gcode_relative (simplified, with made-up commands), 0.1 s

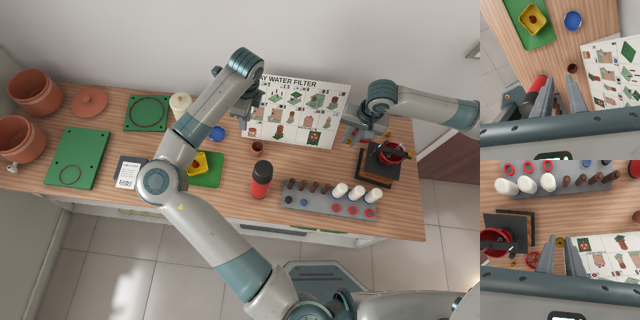R 607 -2 912, 0 0 -100, 40 92 0, 18. L 632 356 1000, 0 0 -100, 94 -33 0, 25. Base. Camera 140 375 1827, 40 0 -92, -1 -100 0

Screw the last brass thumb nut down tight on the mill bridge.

T1 G91 G1 X-0.2 Y-19.2 Z0.3 A-0.4 B0.4 C11.0 S0.1
